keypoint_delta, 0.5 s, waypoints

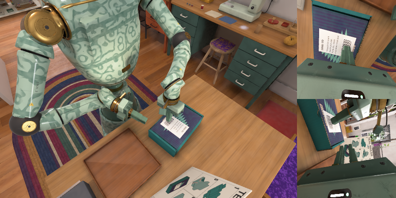R -21 607 351, 88 20 -44, 16 -98 -14, 14. L 94 648 384, 1 99 -15, -75 11 65, 0. Base. Camera 746, 0 79 61, 100 0 0

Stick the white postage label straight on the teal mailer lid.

R500500500493538506505460495 L501479501470504525530496473 B500500500
